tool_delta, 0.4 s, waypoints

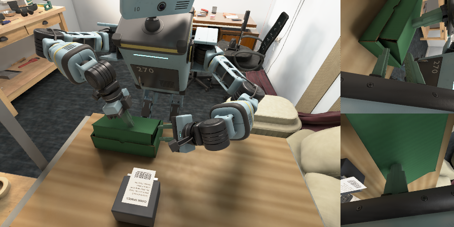R -135 474 476, 34 94 -6, 18 0 98, 0. L -11 462 421, -67 55 50, -14 -75 64, 31. Base. Camera 627, 2 66 75, 100 -3 0

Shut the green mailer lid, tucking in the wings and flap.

R513493537500500500500 L522480506548482529500 B500500500
